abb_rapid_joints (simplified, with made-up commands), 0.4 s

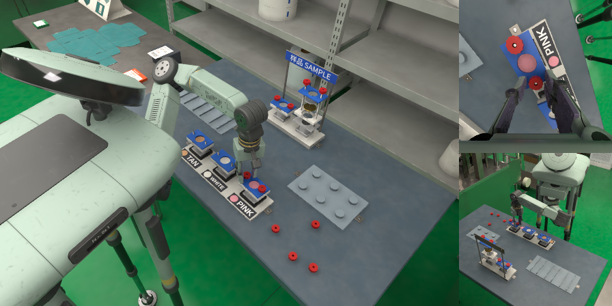R joints -34 112 62 131 55 95 26, 455 -195 98, 0 0 -100, -77 64 0, 34. Torso joints 576. Base. Camera -110 -538 899, 55 40 -73, 59 -81 0
MoveAbsJ [-34.2,112.0,62.0,131.4,55.1,94.6,25.5], v10, fine, tool0;
g_MoveTo 33.7;
Set_torso [576.4];
Set_base [0.0,0.0,0.0];

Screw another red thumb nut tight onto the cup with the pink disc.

MoveAbsJ [-34.4,112.1,62.0,131.4,55.0,94.5,-26.2], v10, fine, tool0;
